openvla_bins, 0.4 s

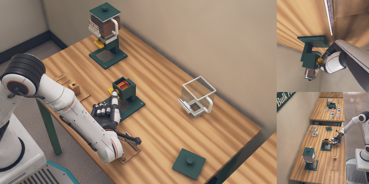R -107 15 1392, 11 -92 38, -37 32 87, 0, tips 22 53 176, 24 82 178, 9 64 89, -14 61 79, -31 60 72. Base. Camera 1169, 1 -66 -75

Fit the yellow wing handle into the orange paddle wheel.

128 128 127 117 134 122 0 127 124 130 127 131 129 128 128 128 128 128 128 128 128 128 128 128 128
